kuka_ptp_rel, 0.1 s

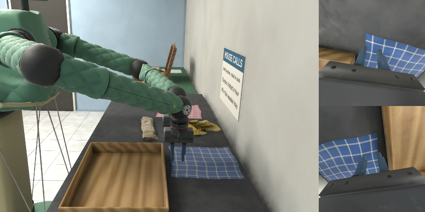R joints 94 57 -115 94 90 -68 -54, 797 -439 908, 0 0 -100, -100 -1 0, 30. L joints 73 1 -87 73 73 -87 -18, 794 -247 898, -1 0 -100, 100 1 -1, 30. Torso joints 753. Base. Camera 720 -1458 1431, 0 96 -29, 100 1 2

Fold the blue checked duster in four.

R: PTP_REL {A1 -0.02, A2 -0.41, A3 -0.93, A4 -0.55, A5 0.18, A6 0.95, A7 -0.18}
L: PTP_REL {A1 -0.29, A2 -0.35, A3 -0.17, A4 -0.65, A5 -0.22, A6 0.36, A7 -0.22}
SET_torso({t1 1.3})
